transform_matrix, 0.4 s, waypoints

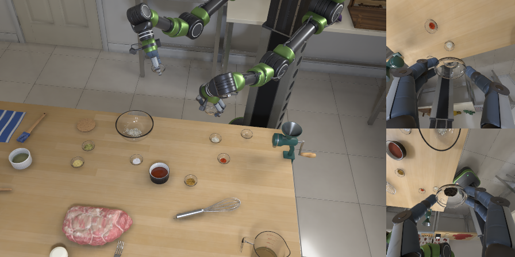R 732 -220 382, -20 17 -97, -65 -76 0, 51, tips 0 -34 145, 12 34 147, -12 35 147. L 710 51 281, -26 -3 -97, 9 -100 0, 51, tips 0 35 145, 12 -31 147, -12 -34 147. Base. Camera 1715 627 1412, -57 -37 -74, -59 80 5
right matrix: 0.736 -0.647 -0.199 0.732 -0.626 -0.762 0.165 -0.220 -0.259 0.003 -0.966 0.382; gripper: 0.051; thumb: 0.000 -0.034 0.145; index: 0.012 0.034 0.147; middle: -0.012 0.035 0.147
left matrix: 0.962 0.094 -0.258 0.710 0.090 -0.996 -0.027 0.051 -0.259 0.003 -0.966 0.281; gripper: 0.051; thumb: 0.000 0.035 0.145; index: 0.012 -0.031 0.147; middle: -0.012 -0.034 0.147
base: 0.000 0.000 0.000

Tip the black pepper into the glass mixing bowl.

right matrix: 0.736 -0.647 -0.199 0.732 -0.625 -0.762 0.167 -0.221 -0.260 0.002 -0.966 0.382; gripper: 0.037; thumb: 0.000 -0.026 0.144; index: 0.012 0.026 0.146; middle: -0.012 0.027 0.146
left matrix: 0.960 0.104 -0.258 0.710 0.100 -0.995 -0.029 0.051 -0.260 0.002 -0.966 0.281; gripper: 0.036; thumb: 0.000 0.027 0.143; index: 0.012 -0.025 0.146; middle: -0.012 -0.026 0.146
base: 0.053 -0.110 0.084
